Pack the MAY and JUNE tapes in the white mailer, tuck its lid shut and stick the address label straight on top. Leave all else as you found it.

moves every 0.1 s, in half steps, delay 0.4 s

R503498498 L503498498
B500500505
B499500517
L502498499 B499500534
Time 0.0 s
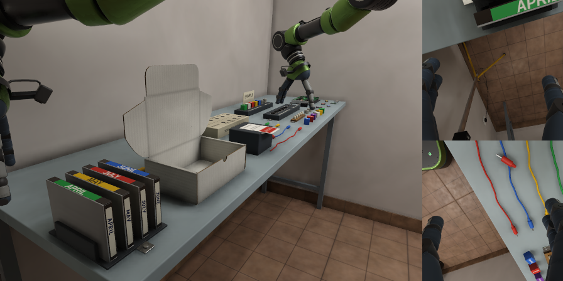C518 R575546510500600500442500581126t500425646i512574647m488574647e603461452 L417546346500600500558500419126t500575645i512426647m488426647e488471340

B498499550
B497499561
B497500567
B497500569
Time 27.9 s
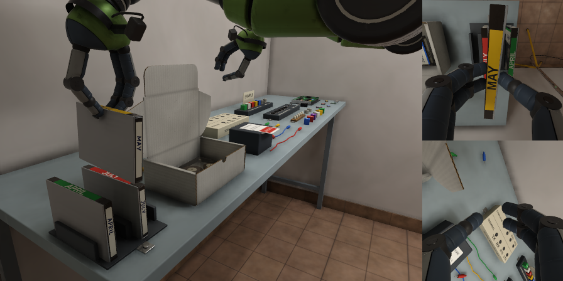C518 R505515467440570539462432562024t500479646i512520647m488520647e601489409 L455522358496600501435498424010t500514644i512486646m488487647e535487321

L583510575503564524500
L577518577501562528500
L567524576499560532500
L558532577498558534500
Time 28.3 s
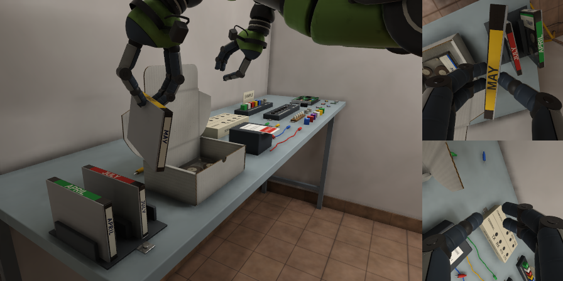C518 R506515467440569539462432562024t500479646i512520647m488520647e601489409 L470521371484599506413489452010t500514644i512487646m488487647e548490314

L549538578497558537500
L545544578497556540500
L542546578495556541500
L541548576495554541500
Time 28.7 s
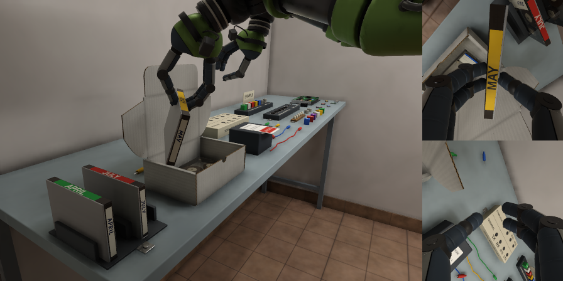C518 R506515467440569539462432562024t500479646i512520647m488520647e601489409 L482524384472595513405474486010t500514644i512487646m488487647e556491306

L538546575495554541500
L535544568496550538500
L531536556498540530500
L522524538498528520500
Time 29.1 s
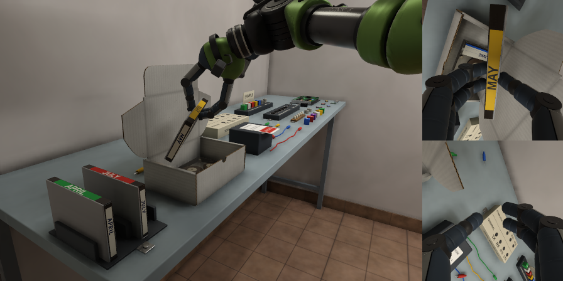C518 R506515467440569539462432562024t500479646i512520647m488520647e601489409 L489531398456587522414453517010t500514644i512487646m488487647e558491301

hold
hold
L500500500501502502500
hold
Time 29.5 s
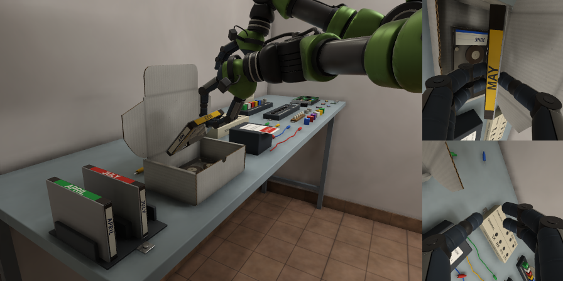C518 R506515467440569539462432562024t500479646i512520647m488520647e601489409 L494538409447578533432438539010t500514644i512487646m488487647e557491301

L501498497
L502500499
L495516503
L485536510
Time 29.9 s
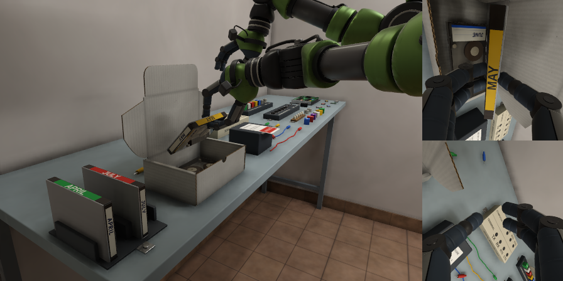C518 R506515467440569539462432562024t500479646i512520647m488520647e601489409 L495540411446577535436436542010t500514644i512487646m488487647e557491302

L475552513
L474560514
L477556512
L485548510
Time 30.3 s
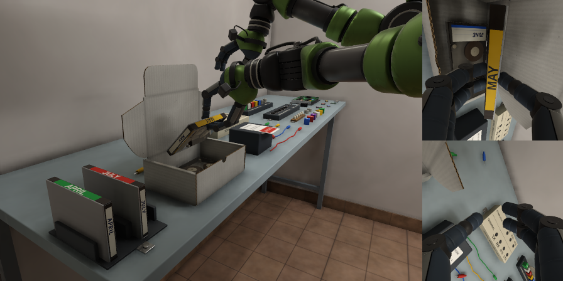C518 R506515467440569539462432562024t500479646i512520647m488520647e601489409 L495541411446577535436436542010t500514644i512487646m488487647e557491302

L490538506t500476488i500522489
L493532504t500481492i500517492m500518492
L494522502498500497500t500494498i500506498m500506498
L497510502496500493500t500501500i500499500m500499500
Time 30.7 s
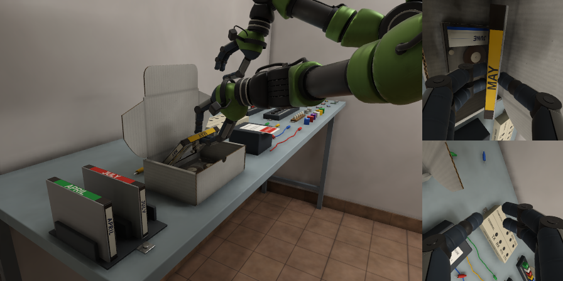C518 R506516467440570539462432562024t500479646i512520647m488520647e601489409 L490551414446577535436436542010t500514644i512487646m488487647e556491308

L496504500495500492500t500502500i500498500m500498500
L497502502494500490500t500500499i500500499m500500499
L497504502493500488500t500501500i500499500m500500499
L495504503491500486500t500503500i500496500m500497500
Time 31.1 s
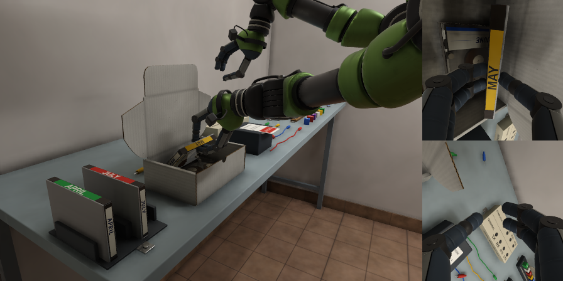C518 R506515467440569539462432562024t500479646i512520647m488520647e601489409 L489556415447577535436436543012t500515645i512486646m488486647e554491312

L495506503491500486500t500514501i500486500m500485500
L495508503490500485500t500507501i500494500m500491500
L496510500489500483500t500512500i500490500m500484499
L496512500488500481500t500504500i500496500m500494499
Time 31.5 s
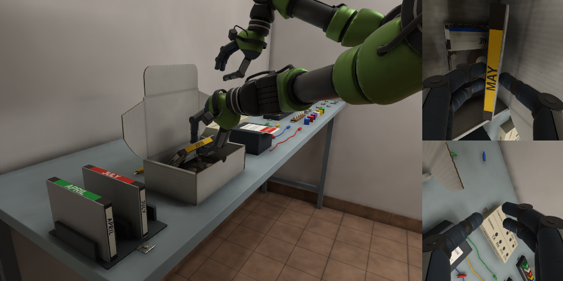C518 R506515467440569539462432562024t500479646i512520647m488520647e601489409 L488557415452582531432442545016t500517644i512484646m488484647e554491313

L494514502488500481500t500509500i500489500m500492500
L495516503488500481500t500504500i500493499m500498500
L497518502488500481500t500508500i500489499m500495500
L497518502489500483500t500505500i500494499m500497500
